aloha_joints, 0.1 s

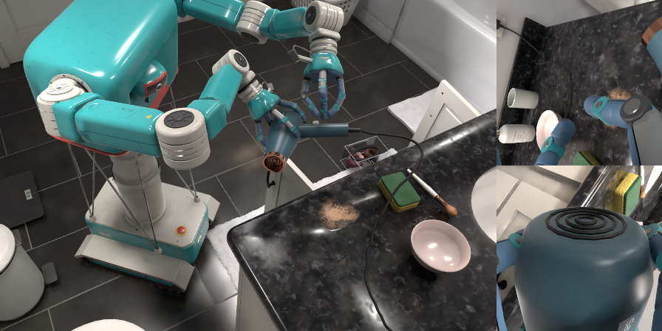R joints 102 36 -82 111 -131 101 -43, 534 -86 108, 78 -23 -58, 38 -57 73, 93, tips 0 -50 123, 53 0 123, 0 56 123, -55 0 123. L joints 93 8 -21 52 -106 72 -128, 606 -124 244, 23 -82 -52, -97 -15 -20, 16, tips 0 15 123, 96 0 109, 0 -14 123, -96 0 109. Torso joints 333. Camera 609 -832 892, -14 61 -78, 96 28 5
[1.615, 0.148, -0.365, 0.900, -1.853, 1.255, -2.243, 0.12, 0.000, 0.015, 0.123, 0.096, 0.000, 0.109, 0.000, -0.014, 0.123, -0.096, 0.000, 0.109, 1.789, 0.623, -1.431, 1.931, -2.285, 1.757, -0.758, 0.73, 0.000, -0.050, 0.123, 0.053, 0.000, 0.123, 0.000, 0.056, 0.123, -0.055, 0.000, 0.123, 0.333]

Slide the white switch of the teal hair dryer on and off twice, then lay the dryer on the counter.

[1.589, 0.148, -0.377, 0.934, -1.863, 1.244, -2.229, 0.12, 0.000, 0.015, 0.123, 0.096, 0.000, 0.108, 0.000, -0.014, 0.123, -0.096, 0.000, 0.108, 1.791, 0.623, -1.431, 1.935, -2.287, 1.760, -0.759, 0.62, 0.000, -0.017, 0.115, 0.002, -0.001, 0.108, 0.000, 0.003, 0.108, -0.004, -0.001, 0.109, 0.333]
